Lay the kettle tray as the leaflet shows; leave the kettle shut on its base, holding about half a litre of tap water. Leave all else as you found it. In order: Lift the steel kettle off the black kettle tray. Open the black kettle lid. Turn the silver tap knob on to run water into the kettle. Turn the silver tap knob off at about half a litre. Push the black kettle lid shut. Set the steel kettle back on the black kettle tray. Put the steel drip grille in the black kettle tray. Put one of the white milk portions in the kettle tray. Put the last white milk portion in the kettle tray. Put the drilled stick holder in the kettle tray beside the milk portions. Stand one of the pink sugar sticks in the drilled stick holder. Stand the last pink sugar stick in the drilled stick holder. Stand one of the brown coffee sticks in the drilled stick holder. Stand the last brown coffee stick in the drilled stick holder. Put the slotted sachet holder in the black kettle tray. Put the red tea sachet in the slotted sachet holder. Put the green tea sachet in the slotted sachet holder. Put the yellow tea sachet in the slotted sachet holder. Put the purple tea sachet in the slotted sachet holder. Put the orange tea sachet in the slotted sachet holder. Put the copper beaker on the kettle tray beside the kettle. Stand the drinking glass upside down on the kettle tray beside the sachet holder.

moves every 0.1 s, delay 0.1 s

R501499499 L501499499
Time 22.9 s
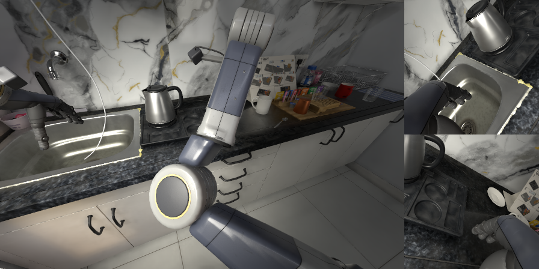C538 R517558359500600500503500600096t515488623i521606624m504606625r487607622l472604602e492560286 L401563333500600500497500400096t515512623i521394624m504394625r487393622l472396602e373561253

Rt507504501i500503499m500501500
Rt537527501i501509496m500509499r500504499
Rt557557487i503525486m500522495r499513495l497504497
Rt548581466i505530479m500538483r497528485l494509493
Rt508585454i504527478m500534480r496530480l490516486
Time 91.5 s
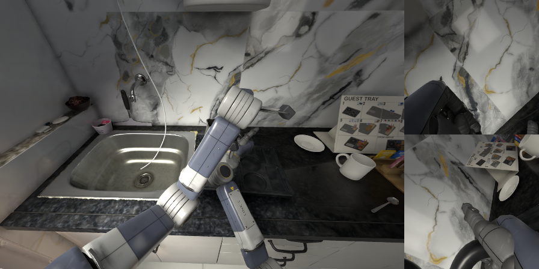C538 R539596378495489599599512507000t566595580i521541570m504540560r488540557l471546564e542638266 L534566366514585550477552418000t521456580i517452625m506456574r490460566l478461560e482601300

R501508498500501505500 L499500499
R500508498500501505500 L496506501
R500505498500501505500 L493512504
R499503498 L491515506
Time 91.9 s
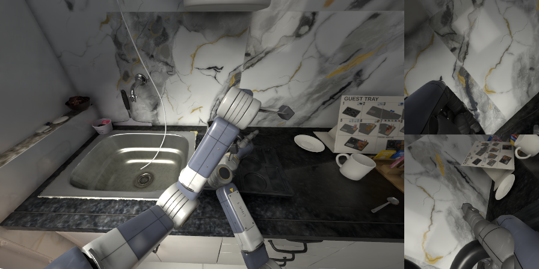C538 R539599378496490599599513505000t566595580i521541570m504540560r488540557l471546564e542638264 L534567366514585550477552418000t521456580i517452625m506456574r490460566l478461560e481602300

R499503498 L490515506
L488512508
R499499499 L484509511
L479506516i500501500
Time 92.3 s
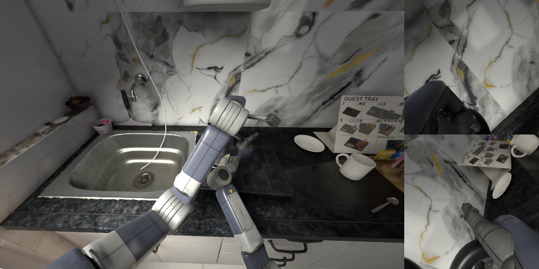C538 R539601378497489599599515505000t566595580i521541570m504540560r488540557l471546564e542638264 L530574370514585550477552418000t521456580i517452624m506456574r490460566l478461560e477607299

L476507518i500500501
L476511518
L479516516
L483522513
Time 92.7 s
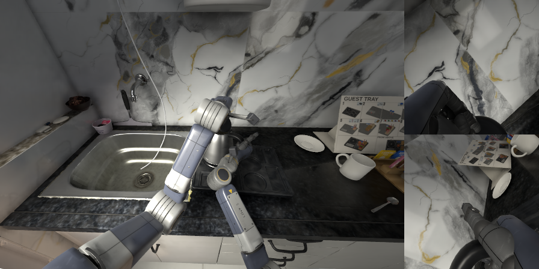C538 R539601378496489599599515505000t566595580i521541570m504540560r488540557l471546564e542638264 L520578378514585550477552418000t521456580i517453624m506456574r490460566l478461560e472610300

L487524509
L492521504
L497515500
L499512499
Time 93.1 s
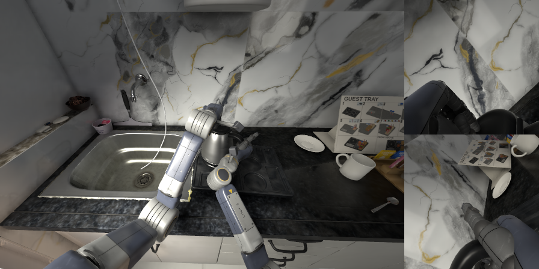C538 R539601378496489599599515505000t566595579i521541570m504540560r488540557l471546564e542638264 L515587383514585550477552418000t521456580i517452624m506456574r490460566l478461560e467616297

L500516500i499496502
L500516501i500502500
L499511502
L499499502i501507498
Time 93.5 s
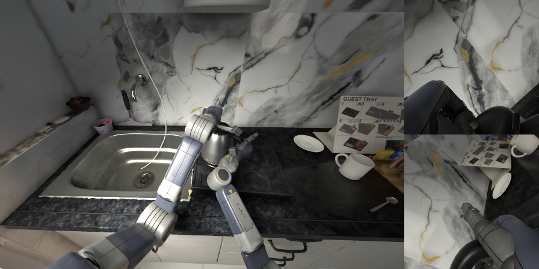C538 R539602379496489599599515505000t566595580i521541570m504540560r488540557l471546564e542638265 L515589383515584552477554419000t521456580i516447626m506456574r490460566l478461560e466618296

L499489502
L500488500i501505498
Li500502499
Li500499501
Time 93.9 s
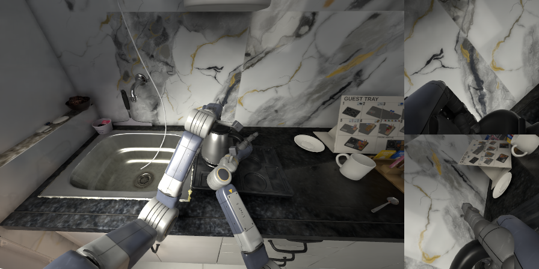C538 R539601378496489599599515505000t566595579i521541570m505540560r488540557l471546564e542638264 L514586383514585550477552418000t521456580i518454624m506456574r490460566l478461560e467615297

L500498498i500499501
Li500498501
Li500499500
L500499499
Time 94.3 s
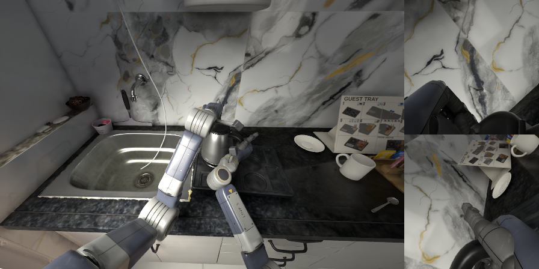C538 R539601378497489599599515505000t566595579i521541570m504540560r488540557l471546564e542638264 L515586383514585550477552418000t521456580i518453624m506456574r490460566l478461560e467615298

hold
hold
R500500499500500499500i501501495m501502496 L494489493i499498501
R500500498i501504504m501502509r500500510l500502504 L486480487
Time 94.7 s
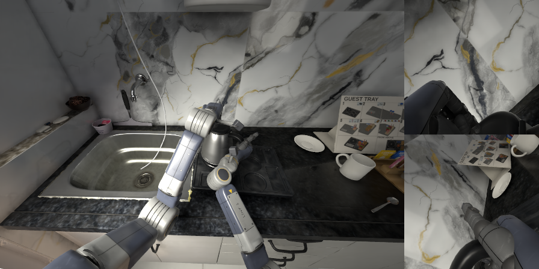C538 R539601378496490599599515505000t566595579i521541570m505540560r488540557l471546564e542638264 L515586383514585550477552418000t521456580i518454624m506456574r490460566l478461560e467615298

Ri501519525m500515535r500512534l499507518 L473479483
R499500497i501532531m500541548r499532545l497521526 L462484482
R498500497i501531524m499542537r498534534 L455493483
R497500496i501518510m500527512 L452500484
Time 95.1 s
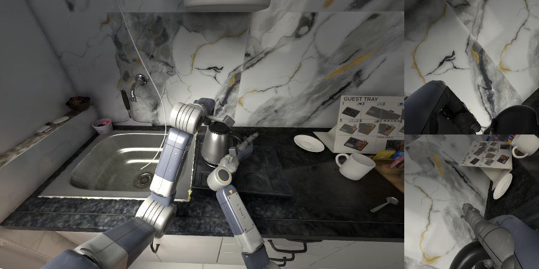C538 R539601378496489599599514505000t565596580i522558595m505554596r488551591l470554583e542639264 L504578377514585551477553418000t521456580i517452624m506456574r490460566l478461560e464615299

R497500496i501511503m501511503r500512504l500505502 L451503484
R498500496m500504501r500506501 L451504484499499500500
R499500496 L452507484498497500500
Ri500501500 L454510483498495500500
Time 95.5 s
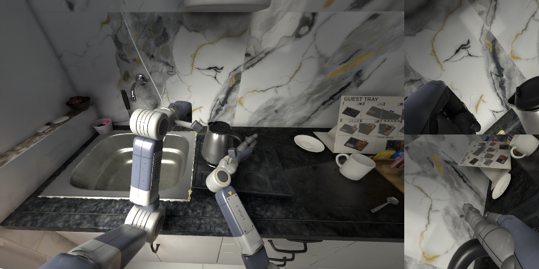C538 R538601376496490599599514505000t564596580i523580605m505583611r487577606l469568591e543639263 L483579370514585551478553418000t521456580i517452625m506456574r490460566l478461560e456620296

R500500498 L456514482497493500500
R501500496 L457517482496491500500
R507501487 L458520482495489500500
R513503477 L459521481495487500500
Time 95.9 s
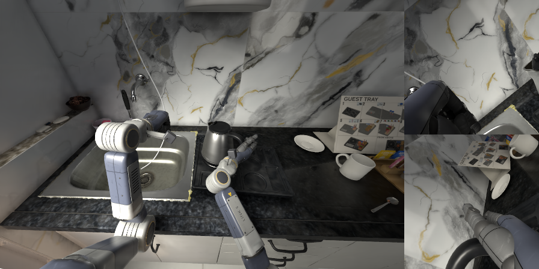C538 R538602375496490599599514505000t564596580i523581605m505584611r487578606l469568591e543639262 L463585363510587548486549414000t521456580i517452625m506456574r490460566l478461560e449626291

R520505466500499499500 L460522481494486500500
R523505461498498497500 L461523481494486500500
R519502470495496493500 L461523481495487500500
R512498482493493490500 L460523482495487499500
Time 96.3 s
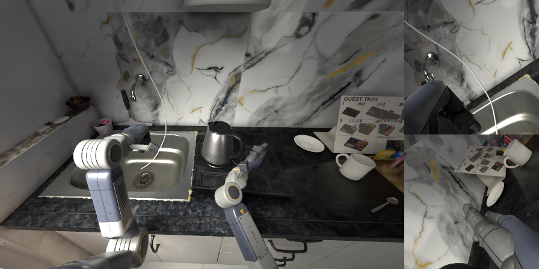C538 R546604363494491599599512507000t564596580i523581605m505584611r487578606l469568591e549642249 L445595355501591542504542409000t521456580i517452625m506456574r490460566l478461560e445632283

R507496490492492488500 L460523483494486499500
R505495493491491488500 L460523482494486500500
R505495493491491488500 L460523481495487500500
R505494493492491488500 L460523481495487500500
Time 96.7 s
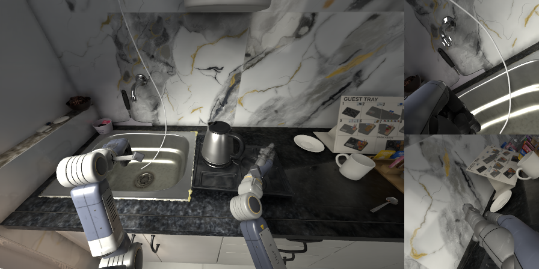C538 R549603357482506598598497518000t564596580i523581605m505584611r487578606l469568591e552643239 L427606347495594534523535409000t521456580i517452625m506456574r490460566l478461560e443636274

R505494493491492487500 L461523482495486500500
R505494493491492487500 L462522483495487500500
R505495493491491488500 L467519485495489500500
R505495494491491488500 L476514488496492500500
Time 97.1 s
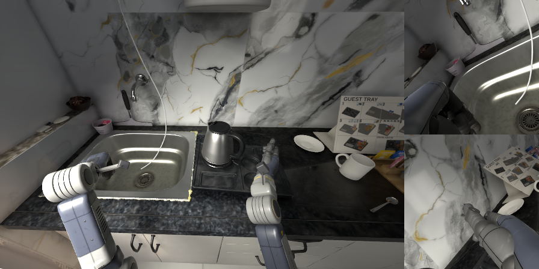C538 R551602355472523593593482532000t564596580i523581605m505584611r487578606l469568591e553643237 L409616339489596526542528413000t521456580i517452625m506456574r490460566l478461560e442639266

R504495494491491487500 L487507493499495500500
R504495494492492487500
R504494493492492487500 L501499500500500500500
R504495494491491488500
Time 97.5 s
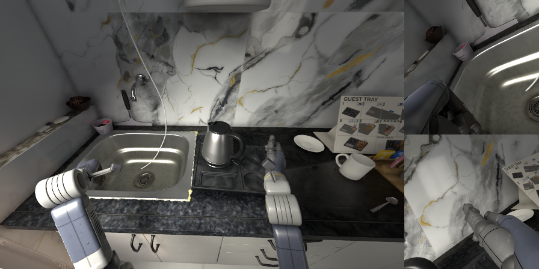C538 R553600352467540585584471546000t564596580i523581605m505584611r487578606l469568591e552643239 L402620335488597522549525416000t521456580i517452625m506456574r490460566l478461560e442640264

R503495495493492490500
R502497496495494492500
R501498497497497496500
hold
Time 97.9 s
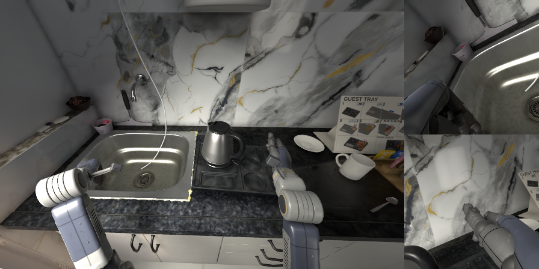C538 R554599350464554576573464559000t564596580i523581605m505584611r487578606l469568591e551643245 L403620336488597521548525416000t521456580i517452625m506456574r490460566l478461560e442640264

hold
hold
hold
R501501499
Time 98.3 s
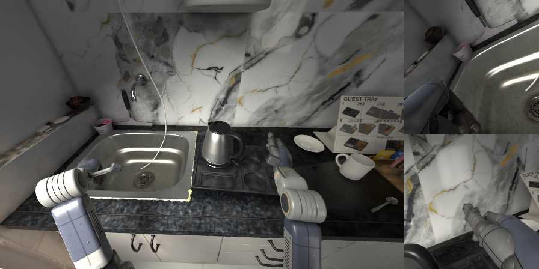C538 R554599349464555576572464560000t564596580i523581605m505584611r487578606l469568591e551643246 L403620336488597522548525416000t521456580i517452625m506456574r490460566l478461560e442640264

hold
hold
R501500500
hold
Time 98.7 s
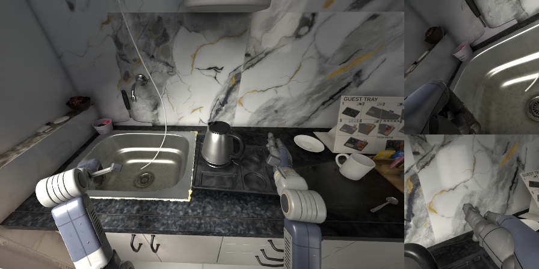C538 R554599349464555576572465560000t564596580i523581605m505584611r487578606l469568591e551643245 L403620336488597522548525416000t521456580i517452625m506456574r490460566l478461560e442640264

hold
R500499499
R498496500501499500500
R495492502502498501500
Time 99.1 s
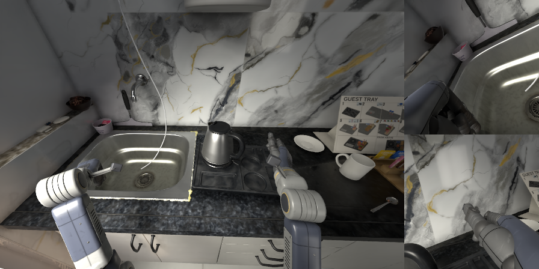C538 R554599350464555576572465560000t564596580i523581605m505584611r487578606l469568591e551643246 L403620336488597522548525416000t521456580i517452625m506456574r490460566l478461560e442640264

R491486505503496503500
R487480507505494504500e503498518
R484475508506493504500e506497521
R482470508507491504500e508495526
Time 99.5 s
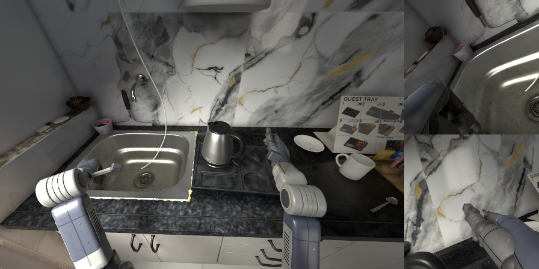C538 R550594352458550576570464562000t564596580i523581605m505584611r487578606l469568591e551642251 L403620336488597522548525416000t521456580i517452625m506456574r490460566l478461560e442640264

R480464507508489503500e511494530
R478461506509487501500e515491532
R476460503509486500500e520488533
R475461500508486498500e526484533
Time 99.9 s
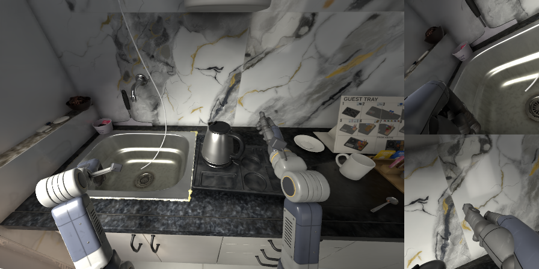C538 R541578356444540573561459568000t564596580i523581605m505584611r487578606l469568591e556639263 L403620336488597521548525416000t521456580i517452625m506456574r490460566l478461560e442640264

R475464497507485495500e532480532
R476470495505485491500e538476530
R479478493503486488500e543472526
R483485491501488486500e546469520
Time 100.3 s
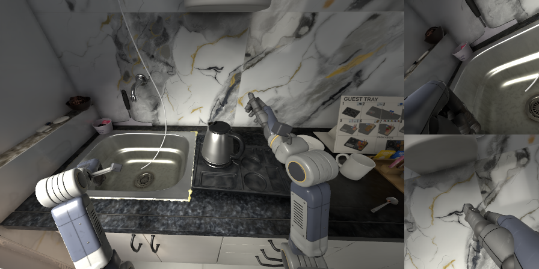C538 R529563355432538563541448575000t564596580i523581605m505584611r487578606l469568591e569631278 L403620336488597522548525416000t521456580i517452625m506456574r490460566l478461560e442640264

R489492490500491484500e548465513
R496500490499494482500e549462507
R503507491497497480500e548460501
R508514492495499479500e546457495
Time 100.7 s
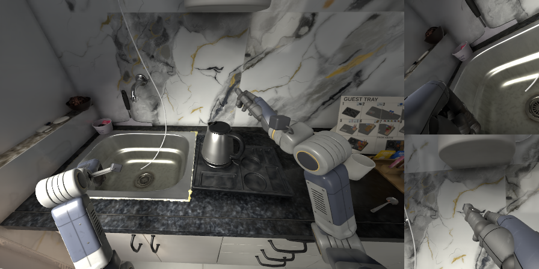C538 R524560351435554554516441579000t564596580i523581605m505584611r487578606l469568591e590616284 L403620335488597522548525416000t521456580i517452625m506456574r490460566l478461560e442640264

R514521493493500479500e542456489
R520526493491502480500e538456484
R525528494489504481500e534456481
R529530493488506482500e529457479
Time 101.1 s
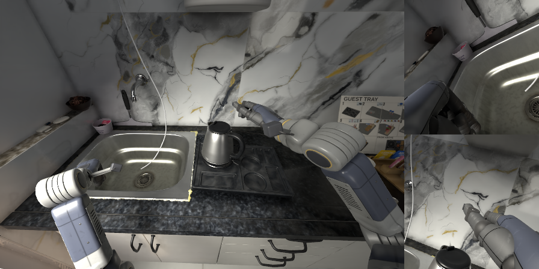C538 R531570348456577547499448585000t564596580i523581605m505584611r487578606l469568591e609597280 L403620335488597522548525416000t521456580i517452625m506456574r490460566l478461560e442640264

R531530491488506483500e523460478
R532527490489506485500e519464477
R532524490489507487500e515465478
R530521489490507489500e511470480
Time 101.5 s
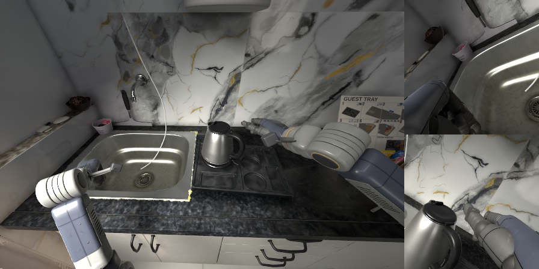C538 R545584344482592535496464593000t564596580i523581605m505584611r487578606l469568591e620580270 L403620336488597522548525416000t521456580i517452625m506456574r490460566l478461560e442640264

R526517489491506491500e507475484
R521513490493505493500e504481488
R516508493495504495500e503487491 L499499499
R509505495497503497500e502492495
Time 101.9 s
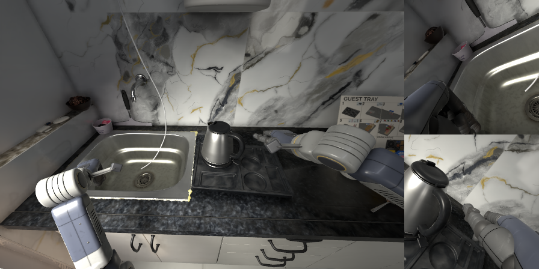C538 R557592340498597523501477597000t564596580i523581605m505584611r487578606l469568591e624569262 L403620336488597522548525416000t521456580i517452625m506456574r490460566l478461560e442640264

hold
R500500499
hold
hold
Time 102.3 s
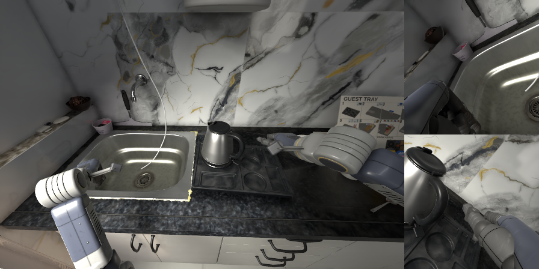C538 R560594339501598520503480598000t564596580i523581605m505584611r487578606l469568591e624567260 L403620335488597521548525416000t521456580i517452625m506456574r490460566l478461560e442640264

hold
hold
R499499499
R498498498
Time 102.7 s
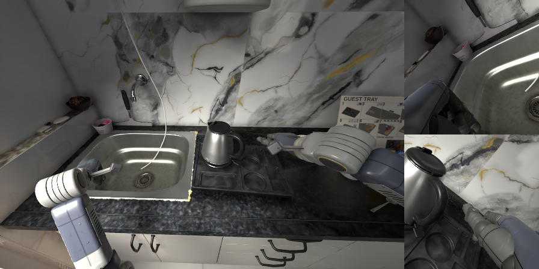C538 R560594339501598520503480598000t564596580i523581605m505584611r487578606l469568591e624567260 L403620335488597522548525416000t521456580i517452625m506456574r490460566l478461560e442640264

hold
R499499499
hold
hold
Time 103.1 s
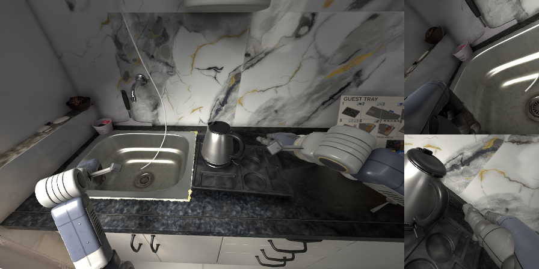C538 R560594339501598520503480598000t564596580i523581605m505584611r487578606l469568591e624566261 L403620335488597522548525416000t521456580i517452625m506456574r490460566l478461560e442640264

Rt501499500i500500501
Rt510485509i499504509m500493498r500498499
Rt510455529i496513518m500476489r500486494l501493497
Rt487426541i494520516m501467478r502470480l505481489
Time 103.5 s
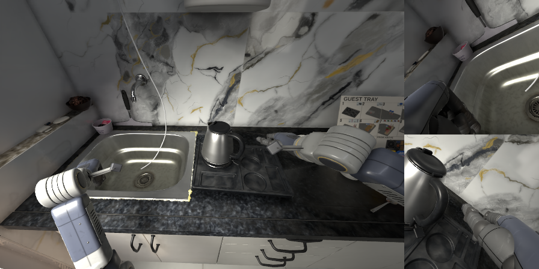C538 R560594339501598520503480598000t567592582i523582608m505582610r487578605l469568591e624566261 L403620335488597522548525416000t521456580i517452625m506456574r490460566l478461560e442640264

Rt445412533i493515509m501470473r503469470l508474479
Rt448437515i496506502m501485479r503480472l506479477
Rt463466500i498504500l507490481
Rt486487497m500498493r500498493l504498490
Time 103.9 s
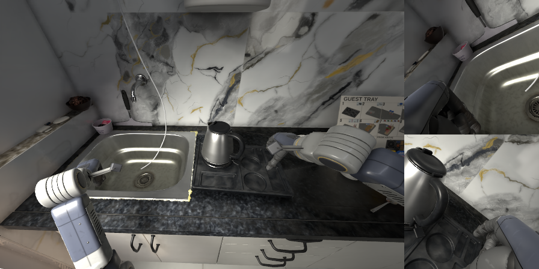C538 R560594339501598520503480598059t530500626i516603624m506545582r490543575l474541571e624566261 L403620335488597522548525416000t521456580i517452625m506456574r490460566l478461560e442640264

Rt493495498r500499495l502500495
R500498499r500499497 L500498499
R500493499e500493500 L500493499e500493500
R500484499e500484500 L500485499e500484499
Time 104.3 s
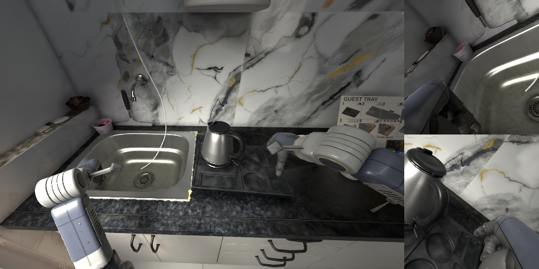C538 R560593339501598520503480598072t516487623i515604624m506544575r490541567l478539560e624566261 L403620335488597521548525416000t521456580i517452625m506456574r490460566l478461560e442640264

R499477499e500478501 L499477499e499479501
R499473498e500477502 L499474498e498477505
R499475499e500478501 L499475499e499478505
R500478499e500479501 L500478499e500479502
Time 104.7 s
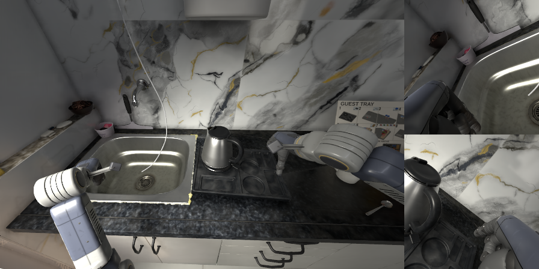C538 R560592339501598520503480598071t515487623i515604624m506543575r490540566l479539560e624566261 L403619335488597522548525416000t521456580i517452625m506456574r490460566l478461560e441639265

R500481499e500481500 L500481499e500480499
R500485499e500483500 L500486499e502482494
Re500491500 L499493499e502489494
hold
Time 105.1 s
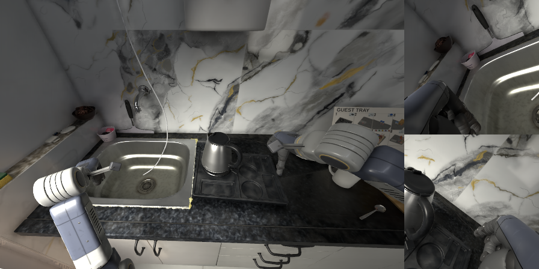C538 R560593339501598520503480598071t515487623i515604624m506543575r490540566l479539560e624566261 L403619335488597521548525416000t521456580i517452625m506456574r490460566l478461560e442640265

hold
hold
L500499499
hold
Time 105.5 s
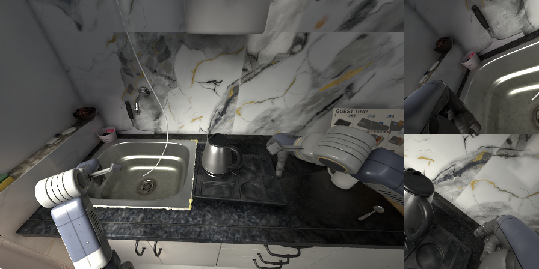C538 R560594339501598520503480598071t515487623i515604624m506543575r490540566l479539560e624566261 L402620335488597521548525416000t521456580i517452625m506456574r490460566l478461560e442640264

B500498500
B499493501
B498487502
B498482503
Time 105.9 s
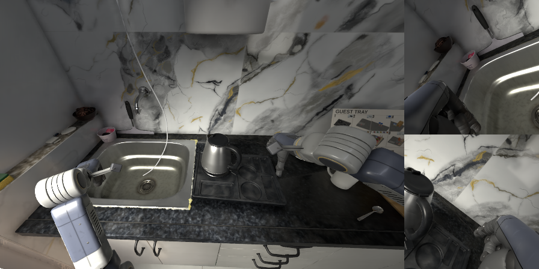C538 R560594339501598520503480598071t515487623i515604624m506543575r490540566l479539560e624566260 L403620335488597521548525416000t521456580i517452625m506456574r490460566l478461560e442640264

B498477504
B497472505
B496468506
B496464507
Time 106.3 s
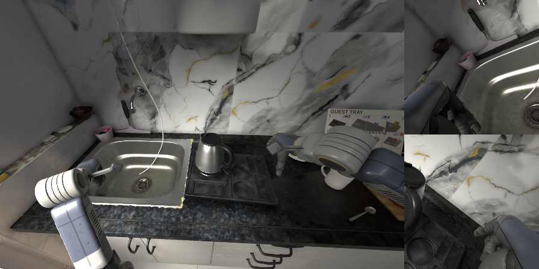C538 R560594339501598520503480598071t515487623i515604624m506543575r490540566l479539560e623566260 L403620335488597521548525416000t521456580i517452625m506456574r490460566l478461560e441640264

B496459507
B495455508
B494451509
B494448510
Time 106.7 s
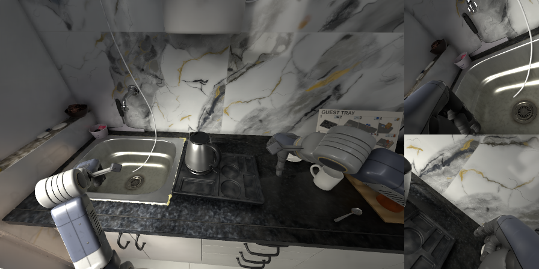C538 R560594339501598520503480598071t515487623i515604624m506543575r490540566l479539560e622566260 L403620335488597521548525416000t521456580i517452625m506456574r490460566l478461560e440640264

B494444510
B494441510
B494439511
B493437511
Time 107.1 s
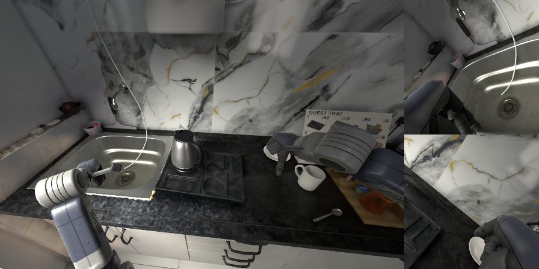C538 R560594339501598520503480598071t515487623i515604624m506543575r490540566l479539560e621566261 L403620335488597522548525416000t521456580i517452625m506456574r490460566l478461560e439640265

R500499499 B493434512
B493432512
B493431512
B492431512
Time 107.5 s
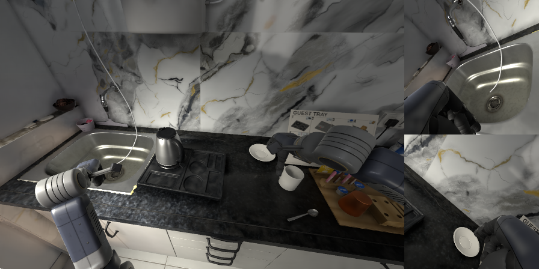C538 R560593339501598520503480598071t515487623i515604624m506543575r490540566l479539560e620566261 L403620335488597522548525416000t521456580i517452625m506456574r490460566l478461560e439640265

B493430513
B493430513
B493430513
B492431512
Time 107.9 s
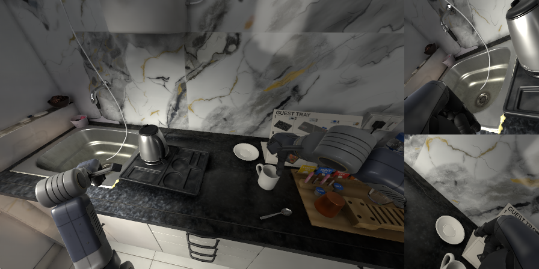C538 R560594339501598520503480598071t515487623i515604624m506543575r490540566l479539560e620566261 L403620335488597522548525416000t521456580i517452625m506456574r490460566l478461560e438640265

B493431512
B493433512
B493435512
B493437511
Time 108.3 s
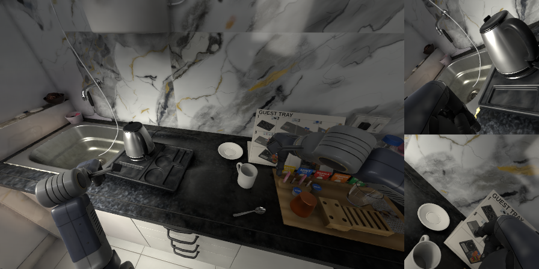C538 R560594339501598520503480598071t515487623i515604624m506543575r490540566l479539560e620566261 L402620335488597522548525416000t521456580i517452625m506456574r490460566l478461560e438640265

B493439511
B494442511
B494445510
B494448509
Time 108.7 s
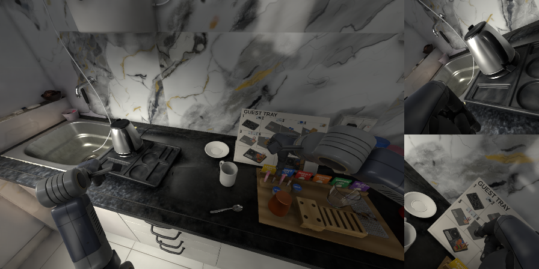C538 R560594339501598520503480598071t515487623i515604624m506543575r490540566l479539560e621566261 L402620335488597522548525416000t521456580i517452625m506456574r490460566l478461560e439640265

B495452508
B496456508
B496460507
B496464507
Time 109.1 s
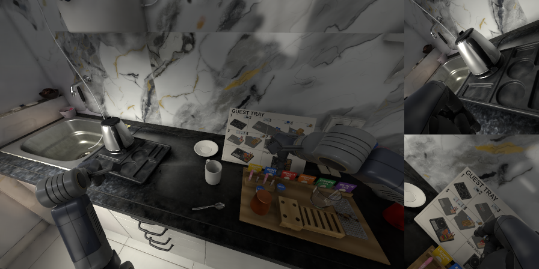C538 R560594339501598520503480598071t515487623i515604624m506543575r490540566l479539560e621566261 L402620335488597522548525416000t521456580i517452625m506456574r490460566l478461560e439640264

B496469506
B497474505
B497479503
B498484503
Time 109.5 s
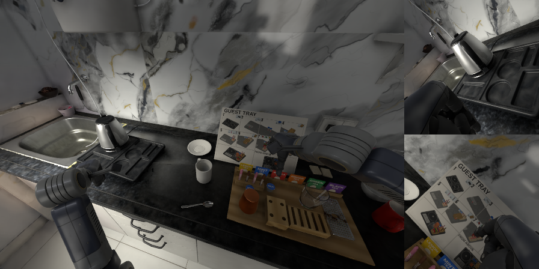C538 R560594339501598520503480598071t515487623i515604624m506543575r490540566l479539560e622566261 L402620335488597522548525416000t521456580i517452625m506456574r490460566l478461560e440640264

B499489502
B500494501
hold
hold
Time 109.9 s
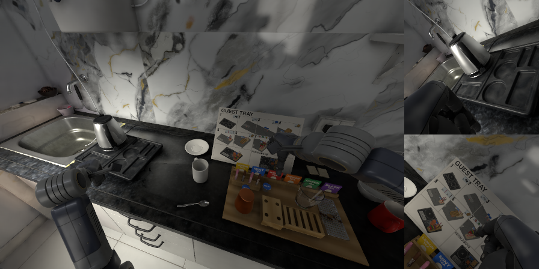C538 R560594339501598520503480598071t515487623i515604624m506543575r490540566l479539560e623566261 L402620335488597522548525416000t521456580i517452625m506456574r490460566l478461560e441640264

hold
hold
hold
hold
